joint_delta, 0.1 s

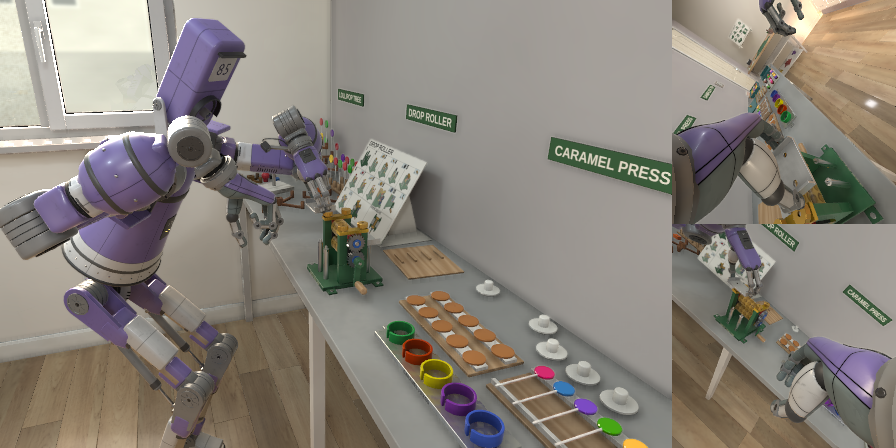R joints 89 92 -27 111 113 -81 -16, 417 -353 254, 0 0 -100, 77 64 0, 28, tips 15 25 124, 24 69 125, 6 68 125, -10 40 66. L joints 109 26 -51 123 64 -99 16, 468 5 218, 27 16 -95, -50 86 1, 75, tips 16 -4 125, 23 -94 126, 6 -94 125, -10 -43 56. Torso joints 332. Base. Camera 706 -1145 592, -15 92 -35, 99 17 1

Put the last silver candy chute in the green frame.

R500500500501500500501501t500499501i500500500m500500500r500501500 L459495456511442539510485t500477499i499511501m500512499r500500500 B500500500
